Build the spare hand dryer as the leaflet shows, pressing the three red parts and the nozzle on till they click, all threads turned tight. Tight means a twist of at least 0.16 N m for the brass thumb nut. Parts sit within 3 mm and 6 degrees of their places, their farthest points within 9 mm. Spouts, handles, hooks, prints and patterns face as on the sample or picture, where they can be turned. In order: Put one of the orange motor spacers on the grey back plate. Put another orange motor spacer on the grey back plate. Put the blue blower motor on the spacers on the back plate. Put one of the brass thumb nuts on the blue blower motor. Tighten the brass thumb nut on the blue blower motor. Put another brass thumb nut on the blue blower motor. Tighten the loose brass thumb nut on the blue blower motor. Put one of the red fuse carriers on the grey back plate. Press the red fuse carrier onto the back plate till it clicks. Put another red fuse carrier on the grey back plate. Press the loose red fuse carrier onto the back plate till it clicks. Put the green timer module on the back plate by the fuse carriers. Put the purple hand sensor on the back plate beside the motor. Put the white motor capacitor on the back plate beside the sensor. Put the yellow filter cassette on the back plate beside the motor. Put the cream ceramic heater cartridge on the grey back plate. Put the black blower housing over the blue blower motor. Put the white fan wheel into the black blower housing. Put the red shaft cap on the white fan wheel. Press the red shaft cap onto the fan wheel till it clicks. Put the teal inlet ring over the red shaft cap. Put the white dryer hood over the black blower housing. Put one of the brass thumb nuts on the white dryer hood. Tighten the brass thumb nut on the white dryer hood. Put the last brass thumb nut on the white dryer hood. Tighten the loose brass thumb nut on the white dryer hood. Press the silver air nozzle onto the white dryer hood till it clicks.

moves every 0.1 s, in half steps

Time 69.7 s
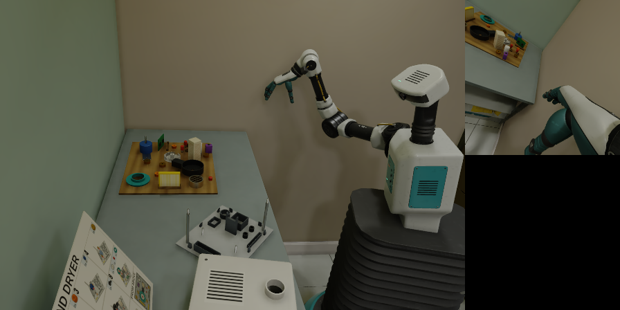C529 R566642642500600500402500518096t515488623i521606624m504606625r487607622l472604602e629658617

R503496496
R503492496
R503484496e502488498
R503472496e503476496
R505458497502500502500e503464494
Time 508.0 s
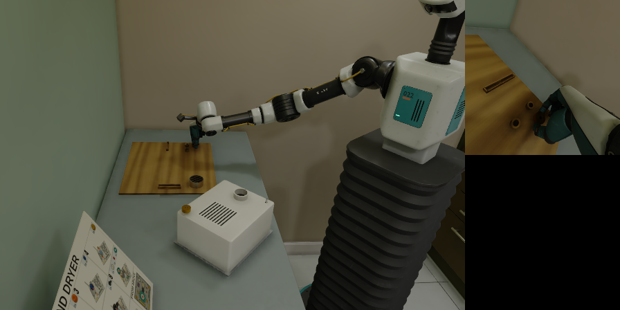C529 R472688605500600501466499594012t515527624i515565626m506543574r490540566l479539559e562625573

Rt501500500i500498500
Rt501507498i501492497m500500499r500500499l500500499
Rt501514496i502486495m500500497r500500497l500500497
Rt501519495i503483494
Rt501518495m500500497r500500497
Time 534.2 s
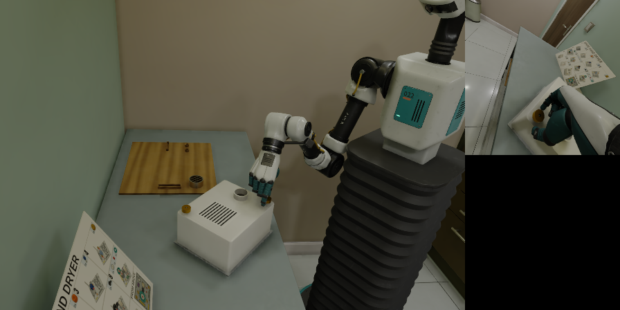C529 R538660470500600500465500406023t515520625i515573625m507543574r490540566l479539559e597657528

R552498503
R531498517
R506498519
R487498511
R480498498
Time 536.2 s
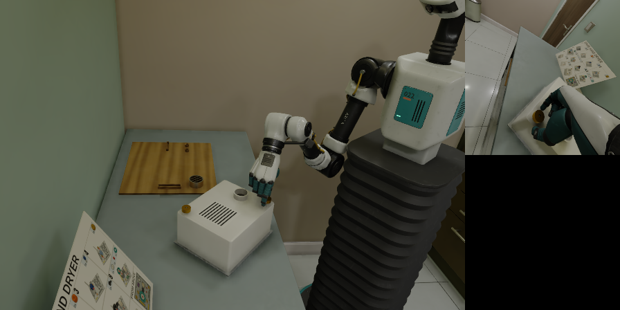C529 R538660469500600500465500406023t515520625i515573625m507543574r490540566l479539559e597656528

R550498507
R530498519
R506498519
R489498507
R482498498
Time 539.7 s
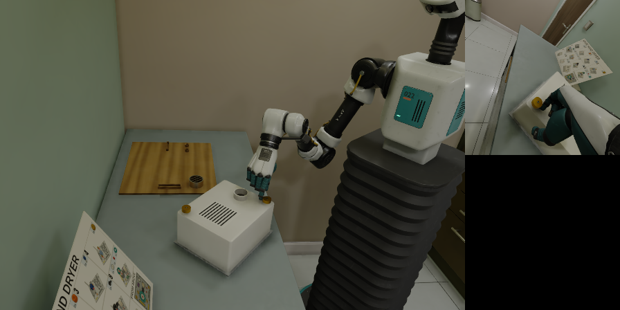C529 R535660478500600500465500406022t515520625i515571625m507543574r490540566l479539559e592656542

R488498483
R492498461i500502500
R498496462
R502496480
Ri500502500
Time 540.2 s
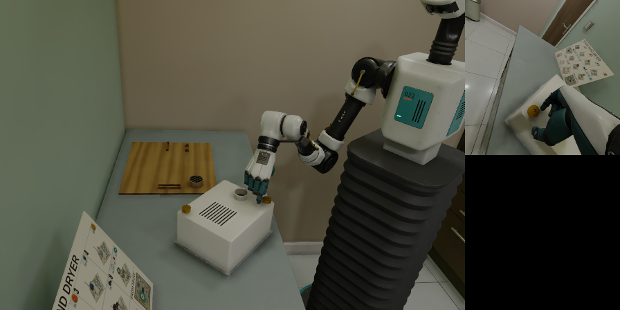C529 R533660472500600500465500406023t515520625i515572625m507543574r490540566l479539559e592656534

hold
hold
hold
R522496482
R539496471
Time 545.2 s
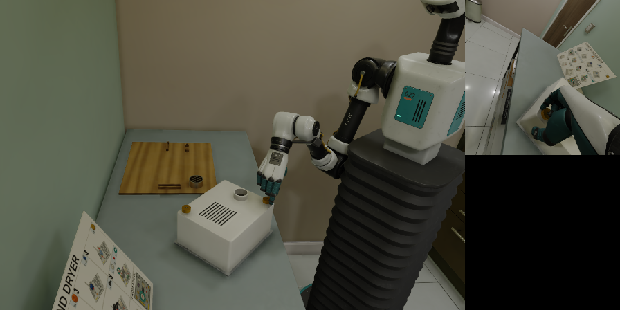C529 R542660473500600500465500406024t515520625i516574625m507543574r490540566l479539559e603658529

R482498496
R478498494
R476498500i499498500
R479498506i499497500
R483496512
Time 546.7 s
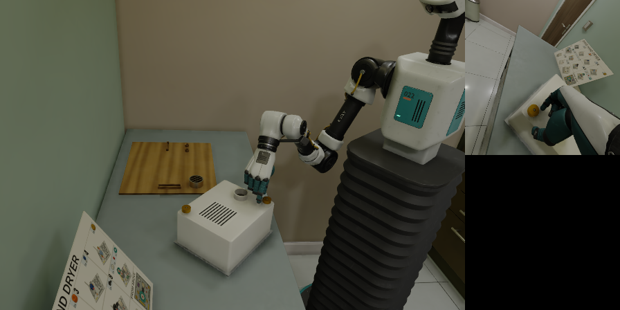C529 R533660473500600500464500407023t515520625i515572625m507543574r490540566l479539559e592656534

R502498498
hold
hold
hold
R519498486
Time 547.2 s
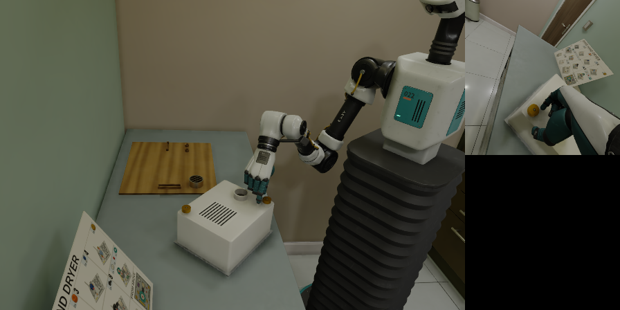C529 R533660473500600500464500407023t515520625i515573625m507543574r490540566l479539559e592656534

R532498477
R530496481
R515496491
hold
hold
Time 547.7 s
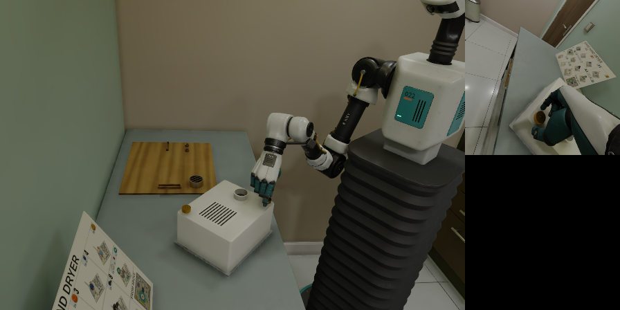C529 R537660470500600500464500407023t515520625i515573625m507543574r490540566l479539559e598657527

hold
hold
hold
hold
hold
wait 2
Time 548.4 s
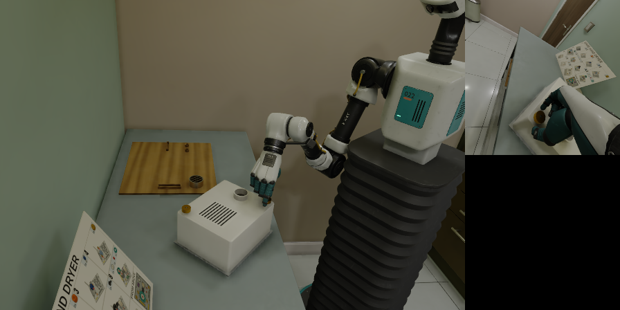C529 R537660470500600500464500407023t515520625i515573625m507543574r490540566l479539559e598657527

R500498498500468500500t500504499i500499500
R500498498500438500500t501510498i501493499m500500499r500500498l500501499
R500496500500418500500t500505499i500497500m500501500r500500499l500501500
R500496500500418500500t501509498i501491498m500500498r500500498l501501498
R500496498500418500500t499495501i499503501m500500501r500500501l501500501
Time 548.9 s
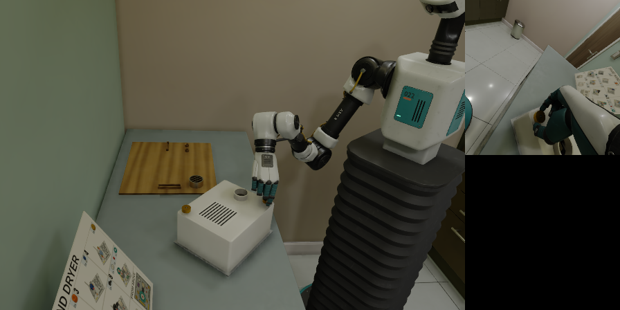C529 R537660470500600500511500401013t516528623i516569625m507544573r490540565l478540559e585652535

R502496496500422500500
R502496498498448500500t499493501i499504501
hold
hold
hold
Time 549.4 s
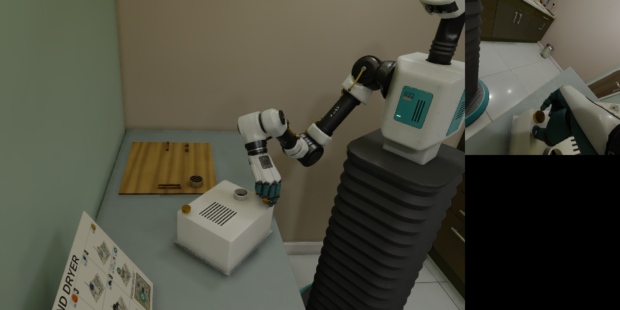C529 R537660470500600500546500411021t515522624i515572626m507543574r490540566l479539560e578649532

hold
hold
hold
R504498500
hold
hold
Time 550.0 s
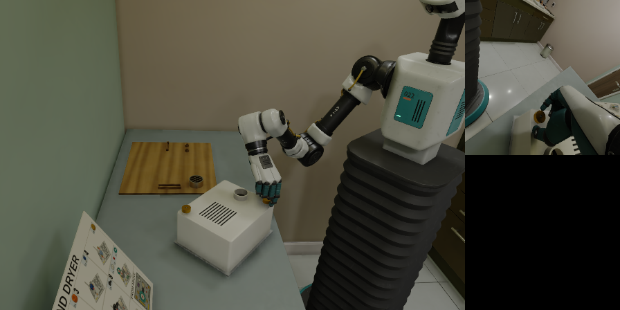C529 R537660470500600500546500411021t515522624i515572626m507543574r490540566l479539560e578649533

R502496500
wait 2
R502496498t501511500i501489500
Rt501509499i501490498m500500499r500500499l500500499
Rt500503500i500495499m499500500r500500501l500499500
Rt500503500r500500501
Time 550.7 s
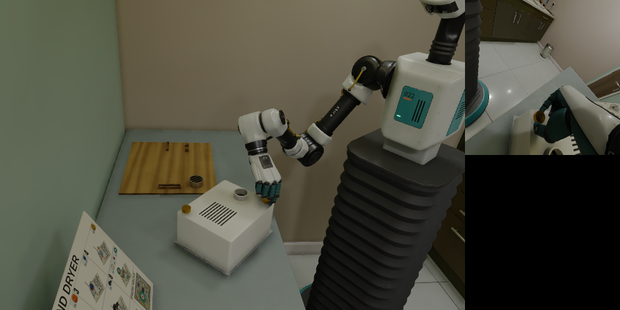C529 R537660470500600500546500411011t515528624i515567625m506543574r490540566l479539559e578649533

Rt500509498i501488497m500500499r500500499
Rt502524492i504474491m500500497r500500497l500501498
Rt504534484i507463482l501500497
Rm500500497r500500497l501501497
Rt504534484i507464482m500500497r500500497l501501497
Rm500500497r500500497
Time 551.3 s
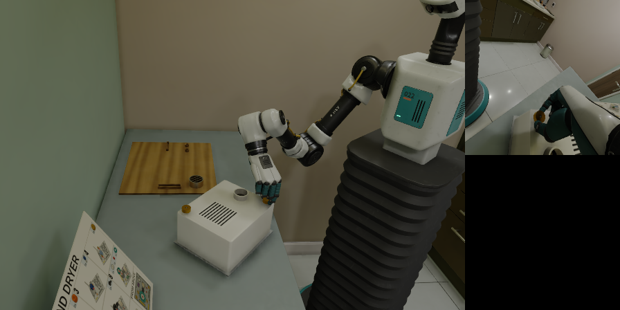C529 R537660470500600499546500411007t515532623i515565625m506543570r490540562l479540556e578649533

Ri507463482m500500497r500500497l500500498
R502496500502506500500m500500497r500500497l500500498
R502496500502520500500
R504496500500532500500m500500497r500501497l500501498
R504496500500538500500
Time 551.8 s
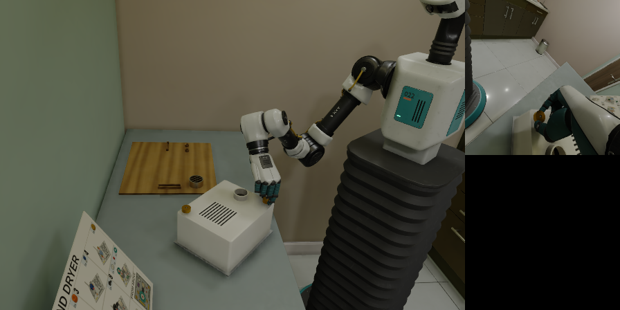C529 R537660470500600500536500407007t515532623i515565625m506543566r490540558l479540553e579650534

R502496500500538500500
R502496498500538502500t506533484m500501498r500501499l500501499
R502496500500538502500
R502496500500538500500
R502496500500536500500m500501500r499501499
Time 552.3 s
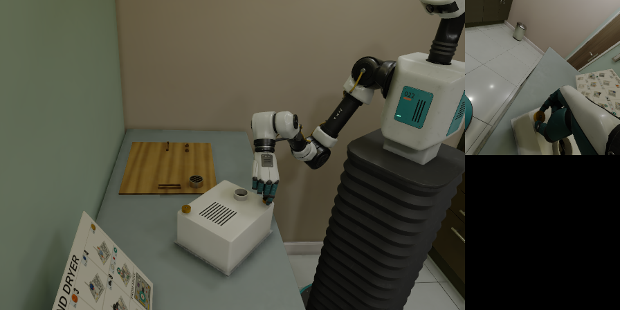C529 R537660470500600500504500400007t514532623i515565625m506544563r490542557l478542551e586653535

R502496498502538500500
R502496498502538500500
R502496498502538500500
R502496500500536502500
R502496500500538502500
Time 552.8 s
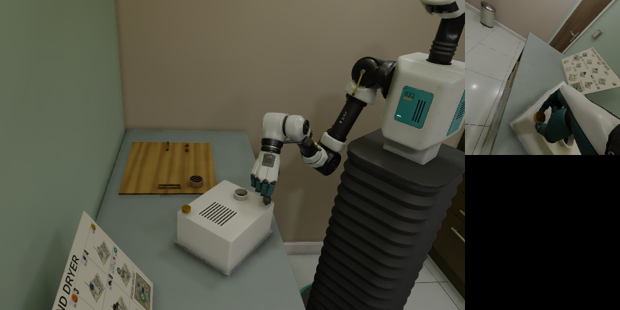C529 R537660470500600500472500404008t512532623i516564625m506545563r490542556l478542551e595656530

R502496500500532502500t510533485i506465483r500501500
R502496500502524500500
R500496500502516500500
R500496500502514500500
R502496500500512500500t511532485i505467484
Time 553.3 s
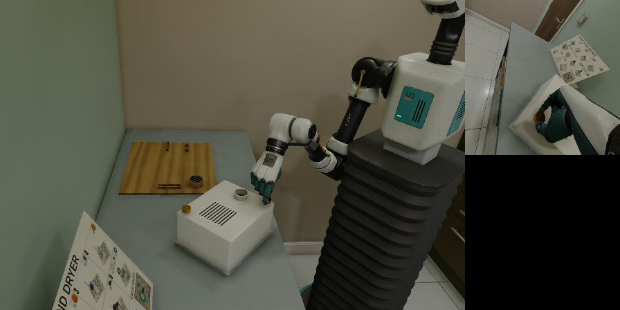C529 R537660470500600500454500411008t512531623i517564625m506545563r490543556l478542551e602657524

R502496500500512500500
R502496500500512500500
R502496500502514500500t512533485i505466484
R502496500502514500500
R502496500500500500500
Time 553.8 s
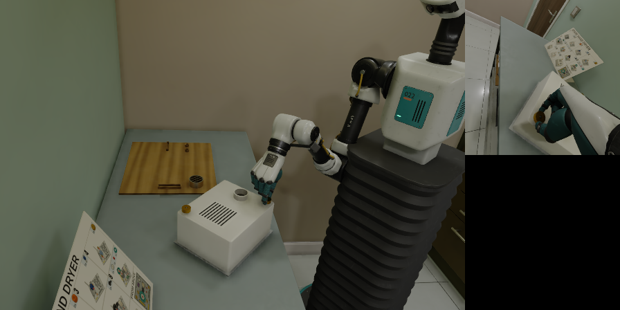C529 R537660470500600500445500417008t512531623i517564625m506545563r490543556l478542551e605657521

hold
Rt513534484
hold
hold
Rt512532486i505467484
R504498498t506516495i501483494
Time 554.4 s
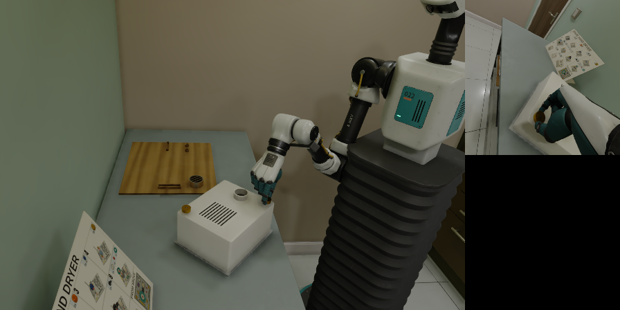C529 R537660470500600499447500415008t513531624i516564625m506545563r490543556l478542551e604657522

Rt500499500i500501500
Rt500498500i500502500
R502494500t501496500i501504500
R502476500t502492500i500507500m500499503r500499502l500499502
R498456504t502493500i499507500m500500506r500497504l501498503
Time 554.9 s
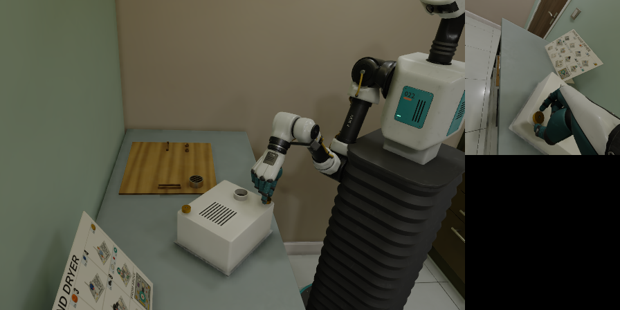C529 R537657470500600499447500415018t513524624i516571625m506545565r490542557l478541552e604657521

R482446518500506500500i499503500m500500506r500498507l501498505
R464450539500514500500t501499501i499499500m500500506l500500504
R444472559500524500500m500499505r500500504l500500503
R431494572500532500500m500499504
R428510578502534500500t501501500m500499503r500500502l500500502
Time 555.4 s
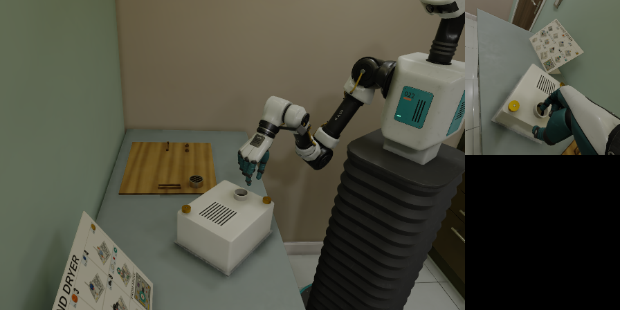C529 R525651483500600500433500426020t514522625i515571626m506544573r490540564l478540557e588654537

R431512576502534500500r500500502
R440510565500530502500l501500501
R446508557500526502500
R455508548500518502500l501499501
R464504537500512500500
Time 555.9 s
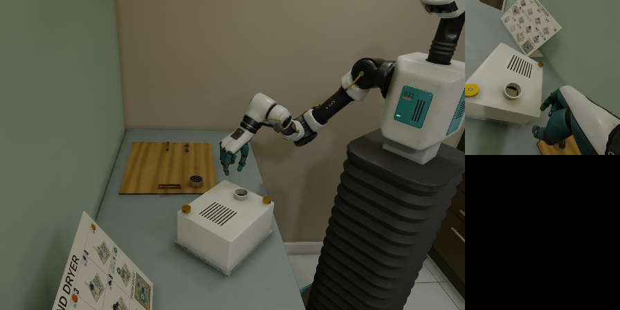C529 R510654498500600500418500442019t515523624i515571626m506543574r490540566l479539559e578645563

R480502520500506500500
R493498507
R500498498
hold
hold
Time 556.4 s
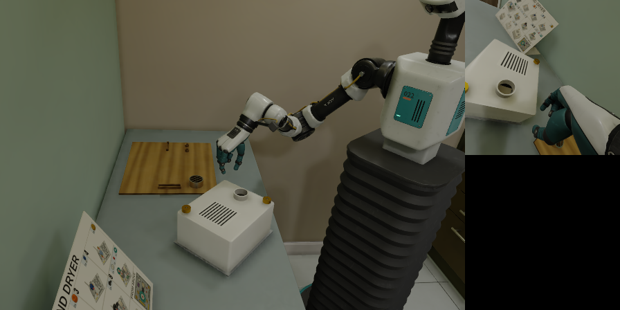C529 R508654500500600500417500444019t515523624i515571626m506543574r490540566l479539560e576642567

Rt500499500i500502500m500500501
Rt500491502i501510502m499501512
Rt500479501i504522501m498513533
Rt500471499i504525500m498539546
Rt500474497i506520498m500559537
Ri505514497m502545517
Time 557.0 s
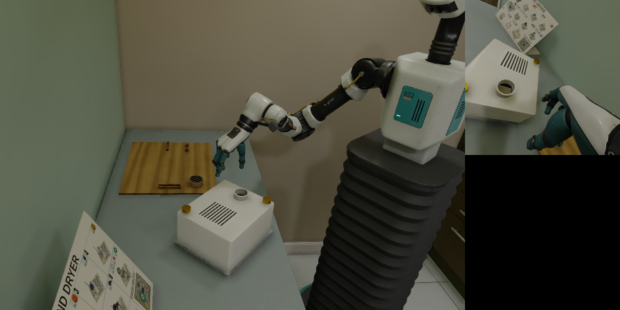C529 R508654500500600500417500444078t515495625i520598626m504578623r490540566l479539560e576642567

Rm502528503
Rm501511500
Rm500506500
R493504507500502500500t500511501i500485501m500489499
R478516524500508500500m500488499
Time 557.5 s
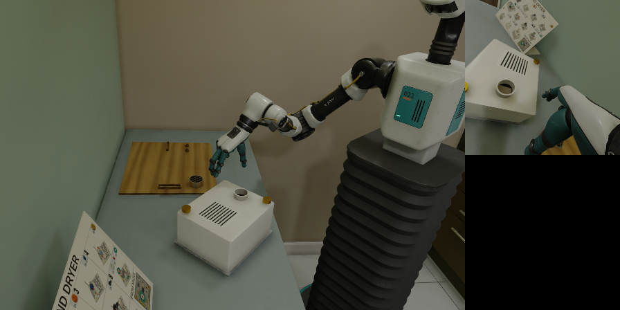C529 R508654500500600500417500444096t515490624i523602625m506603626r490540566l479539560e576641568

R460530544500514500500t500514501i500487501m500489500
R446538559500522500500t500504500i501500500m500498500
R438546566500528500500t500517500i500493500m500491500r500500498l500500498
R431548570500532502500t500504500i500497500m500495500r500499500l501500500
R433548568500534502500m500495500r500500501l500500501
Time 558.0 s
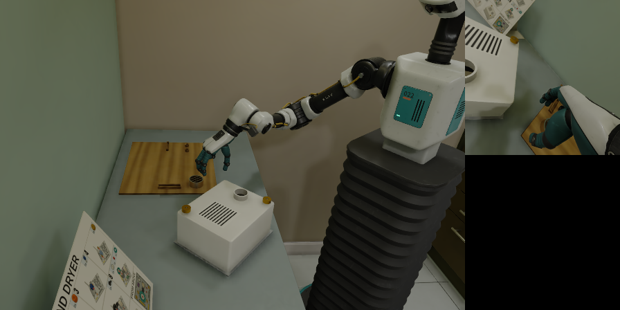C529 R494665515500600500408500461062t515510625i523587626m506588625r490540565l479539559e575634578

R438544563502530502500r500500501l500500501
R447542555502526500500
R456536546502520500500
R467532535500514502500
R478530522500508502500
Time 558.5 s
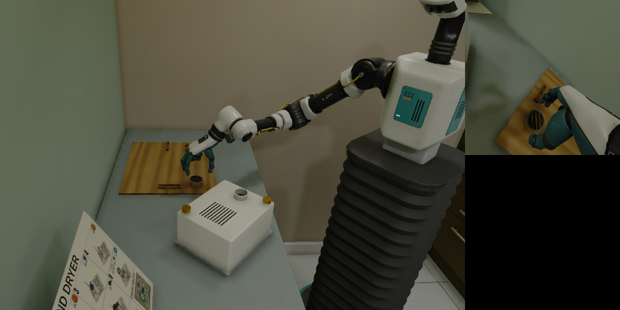C529 R481675528500600500402500480066t515506625i523587626m506587625r490540566l479539560e574635576

R489524513
hold
hold
hold
hold
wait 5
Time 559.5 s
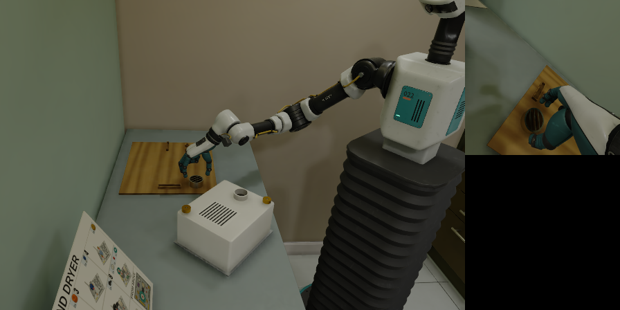C529 R480679530500600500402500482066t515506625i523587626m506587625r490540566l479539560e574636575

R500508498
R498518498
R498526498
R500524498
R502522498
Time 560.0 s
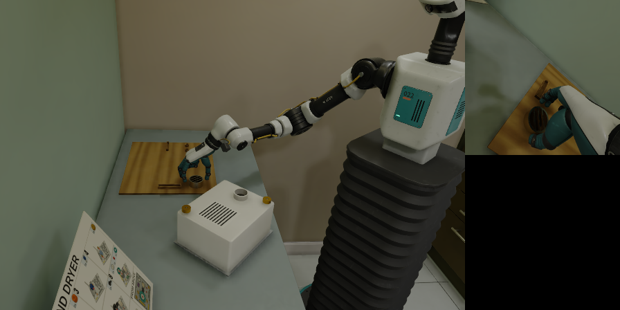C529 R479684530500600500402500482066t515506625i523587626m506587625r490540566l479539560e575638572

R502516498
R502508498
hold
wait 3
Rt500504500i500497500m500495500
hold
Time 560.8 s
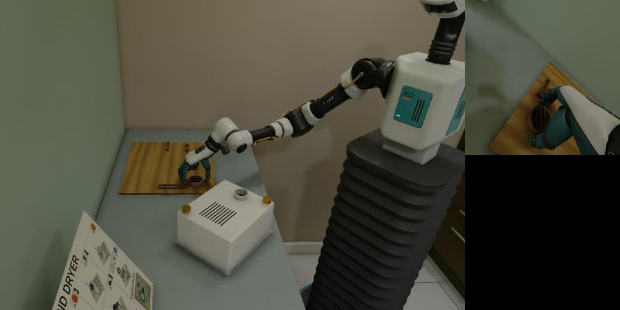C529 R479686530500600500402500482063t515508625i523586626m506585625r490540566l479539560e576639571

Rt500504500m500495500
Rt500504500i500497500m500495500
Rt500504500i500497500m500495500
Rt500504500i500496500m500495500
Rt500504500i500496500m500495500
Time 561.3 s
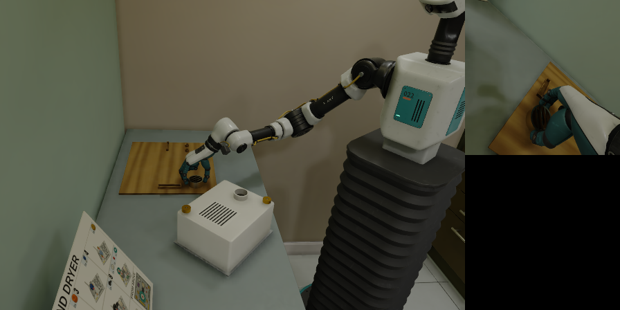C529 R479686530500600500402500482052t515513625i523581626m506578625r490540566l479539560e576639571

Rt500499500i500496500m501500500
Ri500495500m500501500
Ri500495500
Ri500494500
Rt500508499i500496499m500496499
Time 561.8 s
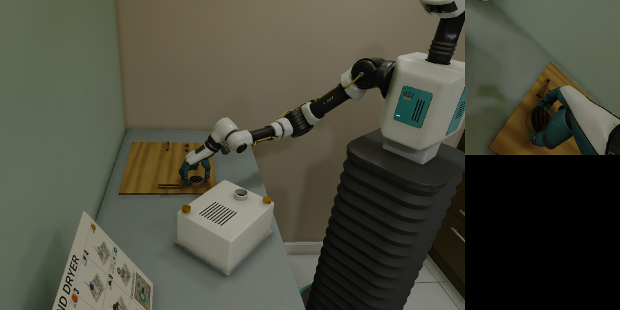C529 R479686530500600500402500482051t515511625i524575626m506579625r490540566l479539560e576639571

Rt502526496i499489498m500488497r500500497l500500498
Rt503540489i498482495m500482494l501500497
Rt504543487i498478494m499481494r500500497
Rt504543486i498476493m499479493r500500497l501501497
R502498500r500500497
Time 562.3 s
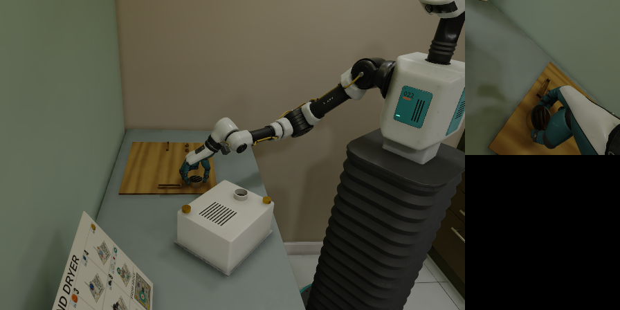C529 R479686530500600500402500482045t515515624i525575625m505575625r490540562l479540556e576639571

Rr500500497l501501498
Rr500500497l500500498
Rt504540487i497478494m500482494l500500498
Rt503532492i497482496m501485496r500501497l500500498
Rt503531492i497483496m501486496l500501498
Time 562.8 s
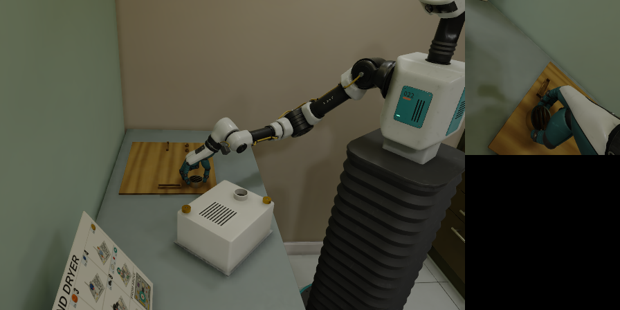C529 R479686530500600500402500482045t515515624i524575625m506576625r490540558l479540553e576639571

hold
R502494498r500501499
R502474498
R502448498t504536490i497480495m499483495r500501499l500501499
R502422498t505540488i497478494m499481494r499501499
R505406494t505543485i497476493m499480493
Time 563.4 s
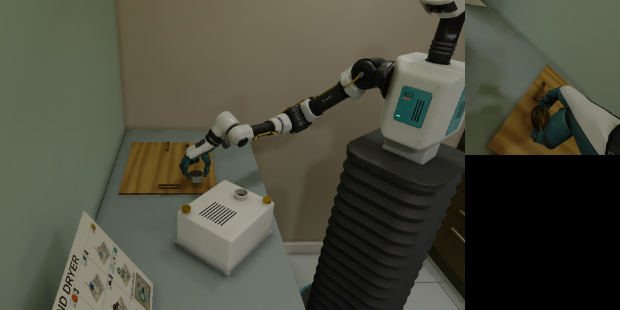C529 R479678530500600500402500482045t515515624i524575625m506575625r490542556l478542551e574636575

R514398477500496500500t505543486r499501499
R528400458500494500500
R547420432500492498500t504543486r500501500
R558444415500492498500
R565462404500490498500
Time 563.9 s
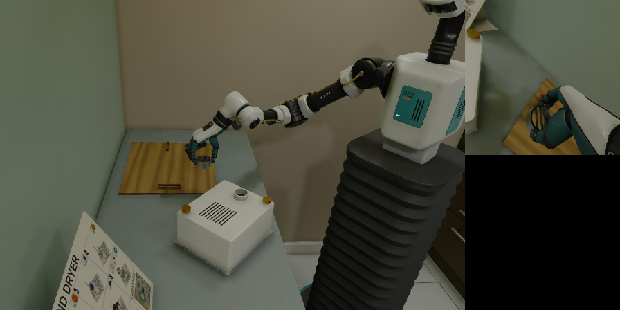C529 R487658518500600500403500477045t516515624i524575625m505575625r490543556l478542551e570633573

R565466402500490500500
R565466402502488500500
R565466404500490500500
R565466406500490500500t502536490i498480495m501484495
R565468406500490500500t502531492i498482496m501486496
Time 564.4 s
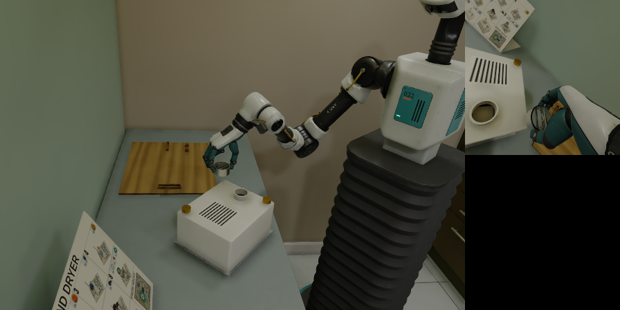C529 R503650495500600500405500469045t516515624i524575625m505575625r490543556l478542551e577648542

R562470411502492498500
R558478419500492498500t502532492
R546496434
R537514449500496500500
R523528470
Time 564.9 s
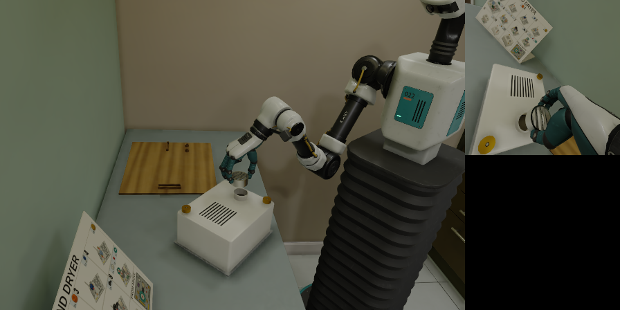C529 R515648476500600500407500464046t515514624i524575625m506575625r490543556l478542551e590651514

R513532487t502534492m500485496
R504522498t503538489i498479495m500483495
Rt503542487i497477494m500481494
Rt504540488i497478495
R504496498t503532492i497482496m500485496
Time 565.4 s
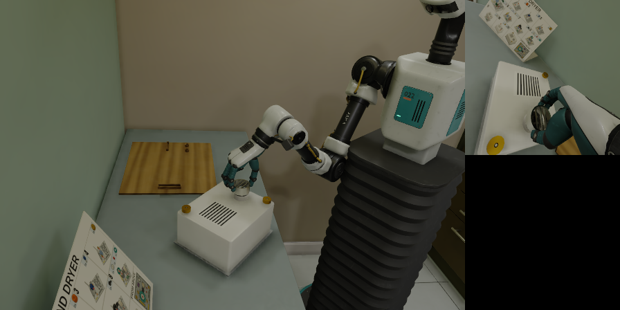C529 R516652475500600501407500463045t515514624i524575626m506575625r490543556l478542551e594652514

Ri498483496m500486496
hold
hold
hold
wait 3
R504500502500500502500
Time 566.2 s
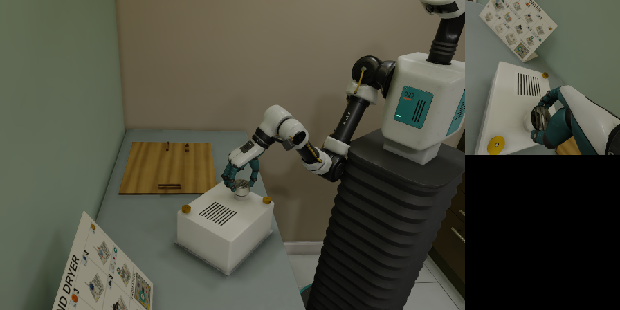C529 R517652475500600501407500463046t515514624i524575626m507575625r490543556l478542551e594652513

R506502503502500504500
R504506502
R504506500
R502506500
R502506500
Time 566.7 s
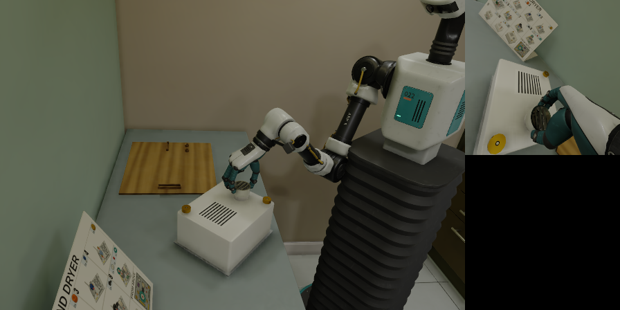C529 R517655475499600501407499463046t515514624i524575626m507575625r490543556l478542551e596653514

R502506500t504532493
R502504500
hold
R502500498
hold
Rt504536490i497481495m499484495
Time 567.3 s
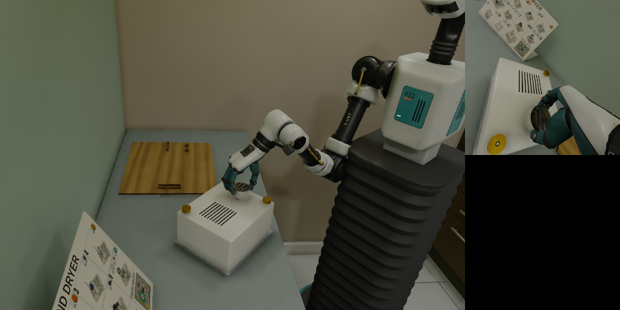C529 R517656475499600501407499463046t515514625i524575626m507575625r490543556l478542551e596653515

Rt505542487i497478494m499481494
R504502498t505544485i497477493m499480493
R504508500
R502512500
R502514500
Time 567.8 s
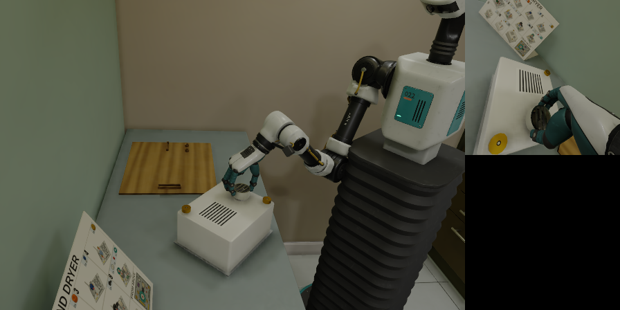C529 R517657475499600501407499463045t516515624i523575625m505575625r490543556l478542551e597654515

R502514498
R502514498
R502518498
R502522500
R502524500
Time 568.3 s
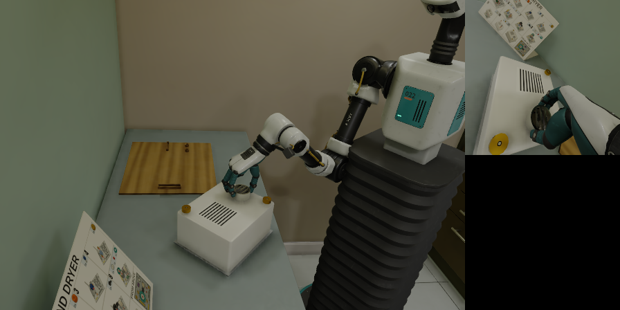C529 R517658475498600501407498463045t516515624i523575625m505575624r490543556l478542551e597654516

R502528498
R500524498t503543486i498477494
R502528498
R502534498
R502538498
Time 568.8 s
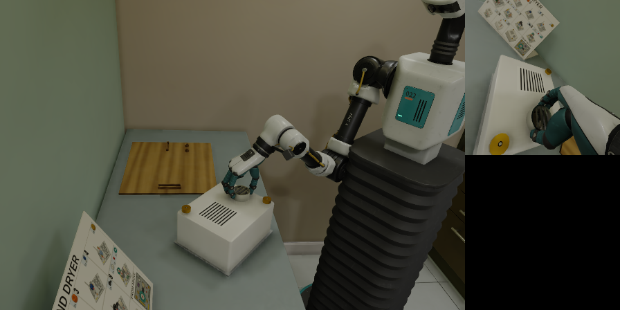C529 R517659475497600500407497464045t516514624i524574625m505574624r490543556l478542551e598654517

R502542498
R502544498502500496500
R502544498
hold
hold
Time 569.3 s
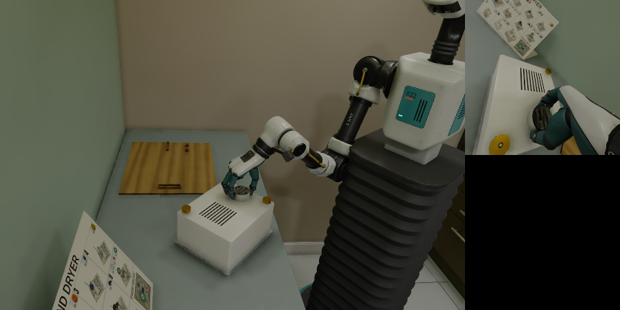C529 R517660475497600500407497464045t516513624i524573625m505573623r490543556l478542551e598655517

R502520498t502537490i498483496m501486496
R502504498t501515498i499493499m500494499
R502500498t500499500i500501500m500501500
R504498498t500497500i500503500m500503500
R506482501t500496499i500505500m500505500
